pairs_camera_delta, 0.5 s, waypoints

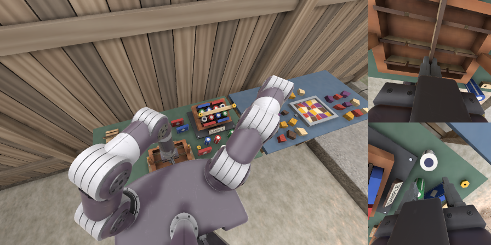R 399 36 922, 0 52 85, 88 41 -25, 57. L -80 236 839, 1 52 86, 95 -26 15, 5. Base. Camera 906, 0 -52 -85

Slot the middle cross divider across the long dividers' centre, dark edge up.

R: position x=+0 y=+0 z=+0 rotation rx=+0.0 ry=-0.1 rz=+0.0 | L: position x=+1 y=+4 z=+10 rotation rx=-0.1 ry=-0.1 rz=+0.0 grip=-5 | base forward=+0 left=+0 turn_left=+0.0
